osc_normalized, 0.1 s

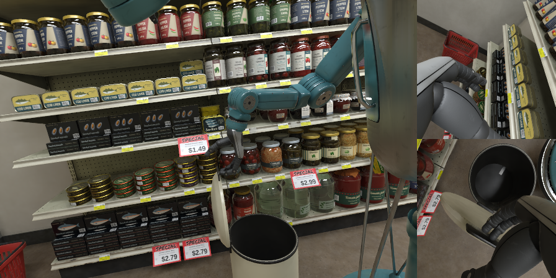R 549 21 642, 74 38 -56, -47 -30 -83, 61, tips 15 9 125, 21 85 125, 4 84 125. L 594 78 1112, 68 -66 -32, -52 -74 42, 96, tips 15 12 123, 21 -106 124, 4 -106 125. Camera 158 509 872, 63 -74 -23, -78 -62 -12

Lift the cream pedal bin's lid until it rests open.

[0.026, 0.013, 0.003, 0.000, 0.000, 0.000, -0.29, 0.000, 0.000, 0.000, 0.000, 0.000, 0.000, 0.000, 0.000, 0.000, 0.000, 0.000, 0.000, 0.000, 0.000, 0.000, -1.00, 0.000, 0.000, 0.000, 0.000, 0.000, 0.000, 0.000, 0.000, 0.000]
